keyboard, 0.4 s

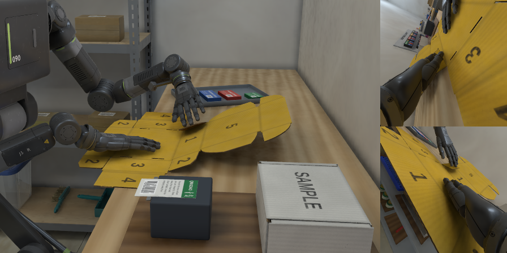R -176 528 1214, 31 94 17, 82 -35 46, 30, tips 56 104 74, 27 143 97, 4 154 101, -18 145 97, -40 123 85. L 15 476 1434, 42 89 -19, 10 16 98, 31, tips 55 -104 74, 27 -144 96, 5 -155 100, -17 -145 97, -40 -123 85. Base. Camera 1302, 0 32 95, 100 -1 0

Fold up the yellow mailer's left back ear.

R> x15 middle 1 -1 1 L> a56 r39 s5 i12 e2 j13 x1 middle 0 2 1
